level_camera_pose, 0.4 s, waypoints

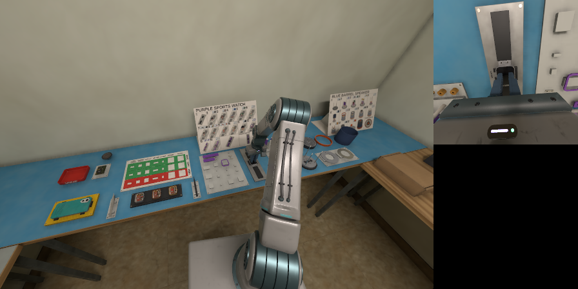R 227 738 624, 0 100 0, -97 0 -24, 12. Base. Camera 770, 0 70 72, 100 0 0
R557685406500600500403500476012 B500500500

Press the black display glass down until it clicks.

R557684406500600500403499476012
